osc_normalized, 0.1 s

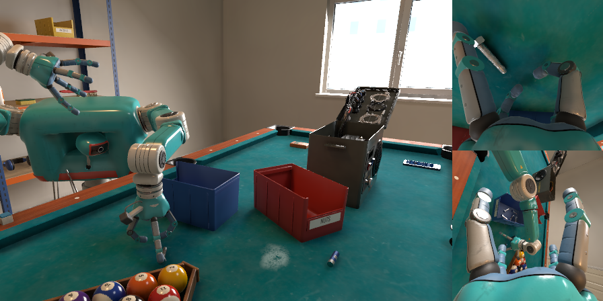R 448 116 375, -19 87 -45, 88 36 31, 126, tips 0 -73 123, 72 0 123, 0 72 123, -72 0 123. L 655 286 15, -3 0 -100, 21 -98 -1, 28, tips 0 21 111, 95 0 109, 0 -21 111, -94 0 110. Camera 1338 349 433, -95 17 -27, 17 99 0

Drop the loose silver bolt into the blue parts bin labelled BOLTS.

[0.000, 0.000, 0.000, 0.000, 0.000, 0.000, -1.00, 0.000, 0.000, 0.000, 0.000, 0.000, 0.000, 0.000, 0.000, 0.000, 0.000, 0.000, 0.000, 0.004, 0.000, -0.026, 0.000, 0.000, 0.000, 0.55, 0.000, 0.000, 0.000, 0.000, 0.000, 0.000, 0.000, 0.000, 0.000, 0.000, 0.000, 0.000]
